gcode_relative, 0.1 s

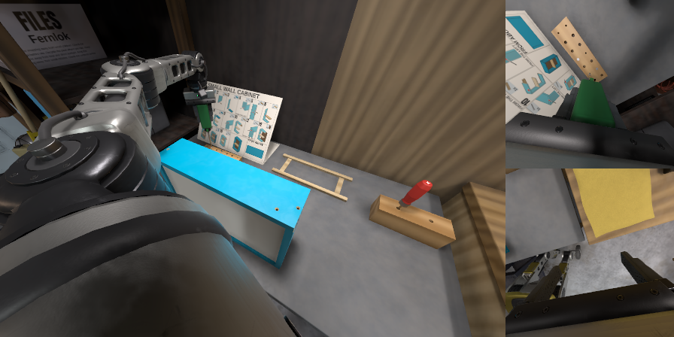R 359 -329 338, 0 -1 -100, 26 -97 1, 110. L 365 700 198, 2 3 -100, -87 49 -1, 42. Base. Head 50 44. Camera 93 63 543, 46 55 -70, 77 -64 0

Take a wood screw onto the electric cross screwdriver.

T2 G91 G1 X0.0 Y0.0 Z-0.9 A0.0 B0.0 C0.0 S31.5
